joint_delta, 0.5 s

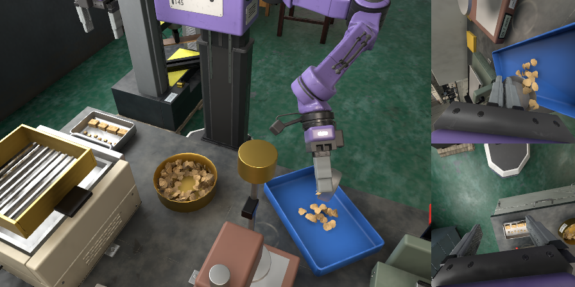R joints 141 39 59 111 97 99 -151, 429 -133 247, 0 0 -100, 0 100 0, 94. L joints 77 79 96 94 29 63 -57, 615 547 108, 64 38 -67, -67 -16 -73, 8. Torso joints 739. Camera 1101 538 668, -64 -32 -70, -42 91 -3

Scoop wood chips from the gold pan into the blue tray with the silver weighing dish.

L530384368530068796380498
